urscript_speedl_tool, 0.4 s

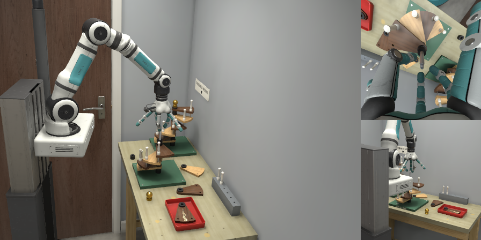R -51 743 1699, 2 100 1, 17 -1 98, 40, tips 0 -27 146, 113 -37 129, 17 23 147, -16 22 146, -111 -36 130. Base. Camera 1017, 3 38 92, 100 -7 0

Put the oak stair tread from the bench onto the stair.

speedl(in_tool([-0.066, 0.033, -0.010, 0.01, 0.00, 0.34]), a=5)
rq_move(151)
set_thumb([0.000, -0.034, 0.000])
set_index([0.000, 0.000, 0.000])
set_middle([0.018, 0.025, 0.000])
set_ring([-0.019, 0.025, 0.000])
set_little([0.000, 0.000, 0.000])
set_base([0.000, 0.000, 0.000])
